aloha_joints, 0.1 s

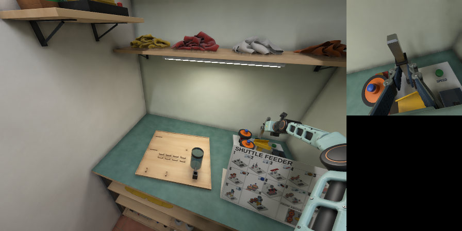R joints 36 69 40 57 -38 16 -3, 865 -209 179, 76 1 -65, 1 -100 0, 15. Torso joints 401. Base. Camera 5 164 756, 78 28 -56, 33 -94 0
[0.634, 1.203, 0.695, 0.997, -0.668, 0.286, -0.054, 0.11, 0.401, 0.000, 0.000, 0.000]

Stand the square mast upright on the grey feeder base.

[0.627, 1.222, 0.685, 0.987, -0.668, 0.270, -0.052, 0.00, 0.401, 0.000, 0.000, 0.000]
